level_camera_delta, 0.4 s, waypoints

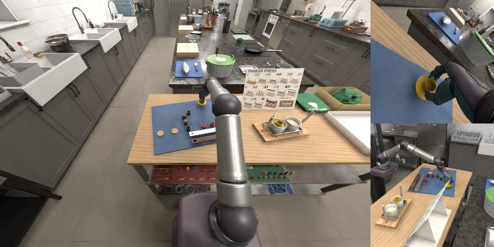R 133 601 789, 1 100 0, -12 1 99, 33, tips 15 22 124, 24 70 125, 6 69 125, -10 40 61, -21 40 55. Base. Head 0 48. Camera 1510, 0 74 67, 100 0 0

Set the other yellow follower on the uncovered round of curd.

R597470456500512500486t501516497i499490498m500492498r500501497l500501497 B500500500
